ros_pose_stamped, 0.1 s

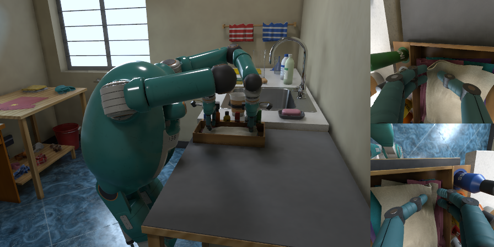R 237 240 42, -3 34 -94, -4 94 34, 18, tips 0 -18 146, 12 17 146, -12 17 146. L 424 241 47, -1 35 -94, 4 -94 -35, 19, tips 0 19 145, 12 -17 147, -12 -17 146. Base. Camera 508 -1005 524, -28 89 -35, 96 29 -4
right_pose: {position: {x: 0.2369, y: 0.2400, z: 0.0422}, orientation: {x: 0.022, y: -0.985, z: -0.172, w: 0.011}}
right_gripper: {position: 0.0184}
right_thumb: {thumb_x: 0.0000, thumb_y: -0.0184, thumb_z: 0.1458}
right_index: {index_x: 0.0115, index_y: 0.0171, index_z: 0.1464}
right_middle: {middle_x: -0.0115, middle_y: 0.0172, middle_z: 0.1465}
left_pose: {position: {x: 0.4235, y: 0.2408, z: 0.0466}, orientation: {x: -0.984, y: -0.022, z: 0.002, w: 0.178}}
left_gripper: {position: 0.0185}
left_thumb: {thumb_x: 0.0000, thumb_y: 0.0185, thumb_z: 0.1452}
left_index: {index_x: 0.0115, index_y: -0.0174, index_z: 0.1468}
left_middle: {middle_x: -0.0115, middle_y: -0.0169, middle_z: 0.1462}
base: {forward: 0.0000, left: 0.0000, turn_left: 0.000}

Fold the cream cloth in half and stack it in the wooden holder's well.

right_pose: {position: {x: 0.2368, y: 0.2409, z: 0.0445}, orientation: {x: 0.021, y: -0.985, z: -0.172, w: 0.011}}
right_gripper: {position: 0.0185}
right_thumb: {thumb_x: 0.0000, thumb_y: -0.0183, thumb_z: 0.1459}
right_index: {index_x: 0.0115, index_y: 0.0181, index_z: 0.1466}
right_middle: {middle_x: -0.0115, middle_y: 0.0178, middle_z: 0.1467}
left_pose: {position: {x: 0.4236, y: 0.2418, z: 0.0493}, orientation: {x: -0.984, y: -0.022, z: 0.002, w: 0.178}}
left_gripper: {position: 0.0188}
left_thumb: {thumb_x: 0.0000, thumb_y: 0.0183, thumb_z: 0.1451}
left_index: {index_x: 0.0115, index_y: -0.0173, index_z: 0.1465}
left_middle: {middle_x: -0.0115, middle_y: -0.0167, middle_z: 0.1462}
base: {forward: 0.0000, left: -0.0001, turn_left: 0.000}
